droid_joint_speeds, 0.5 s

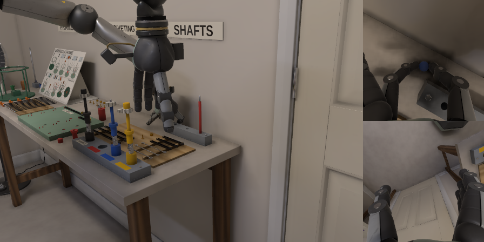R joints -39 133 22 112 -54 21 52, 483 -374 274, 0 0 -100, 0 100 0, 126, tips 0 -75 145, 23 74 147, 0 74 147, -23 74 147. L joints 76 8 -126 43 -55 -18 -88, 710 263 19, 36 42 -83, 74 -68 -3, 17, tips 0 19 145, 23 -103 129, 0 -15 147, -23 -103 129. Torso joints 835. Base. Camera 325 -989 465, 30 90 -32, 94 -33 -4

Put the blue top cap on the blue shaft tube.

[0.01, -0.01, -0.01, 0.01, 0.00, -0.01, 0.00, 0.00, 0.000, 0.000, 0.000, 0.000, 0.000, 0.000, 0.000, 0.000, 0.000, 0.000, 0.000, 0.000, 0.28, 0.28, 0.21, 0.67, -0.27, -0.24, 0.10, 1.00, 0.000, -0.013, -0.005, 0.000, 0.020, 0.017, 0.000, 0.016, -0.006, 0.000, 0.022, 0.017, 0.000, 0.000, 0.000, 0.000]
